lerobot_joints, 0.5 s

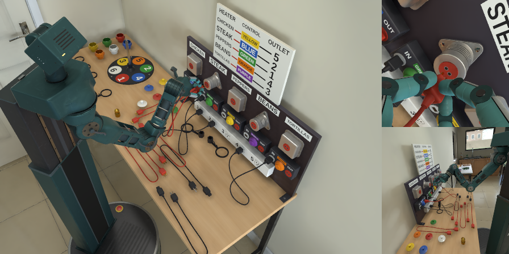R joints -61 34 115 36 -104 62, 301 539 322, 42 80 -42, 87 -22 45, 12, tips 0 -21 152, -1 0 150, -19 11 152. Torso joints 675. Base. Camera 704 -571 1308, -25 63 -73, 92 38 1
{"j1.pos": -61.4, "j2.pos": 34.0, "j3.pos": 114.8, "j4.pos": 35.5, "j5.pos": -103.8, "j6.pos": 62.3, "grip.pos": 8, "thumb_x.pos": 0.0, "thumb_y.pos": -21.1, "thumb_z.pos": 151.6, "index_x.pos": -0.6, "index_y.pos": -0.4, "index_z.pos": 149.5, "middle_x.pos": -18.6, "middle_y.pos": 10.7, "middle_z.pos": 151.7, "t1.pos": 674.7, "forward.pos": 0.0, "left.pos": 0.0, "turn_left.pos": 0.0}

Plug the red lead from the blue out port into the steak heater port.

{"j1.pos": -61.5, "j2.pos": 35.3, "j3.pos": 110.9, "j4.pos": 34.6, "j5.pos": -101.1, "j6.pos": 59.7, "grip.pos": 0, "thumb_x.pos": 0.0, "thumb_y.pos": -5.9, "thumb_z.pos": 144.6, "index_x.pos": -12.6, "index_y.pos": -6.4, "index_z.pos": 141.5, "middle_x.pos": 1.4, "middle_y.pos": -4.3, "middle_z.pos": 139.7, "t1.pos": 674.7, "forward.pos": 0.1, "left.pos": 0.0, "turn_left.pos": 0.0}
